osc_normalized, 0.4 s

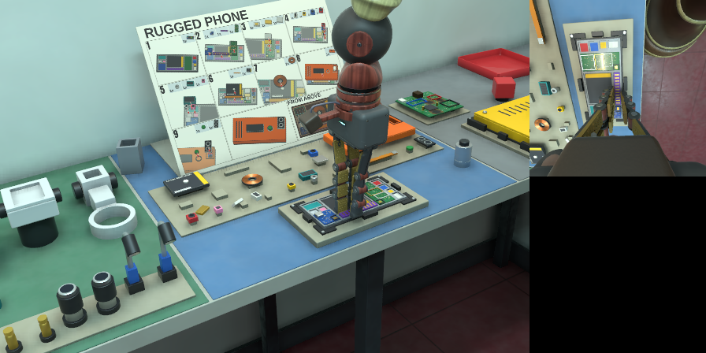R 347 378 34, 5 2 -100, -99 -12 -5, 12. Camera -375 778 545, 83 -29 -48, -36 -93 -6

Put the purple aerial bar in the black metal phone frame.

[0.009, -0.005, -0.006, -0.016, 0.063, 0.000, 0.85]
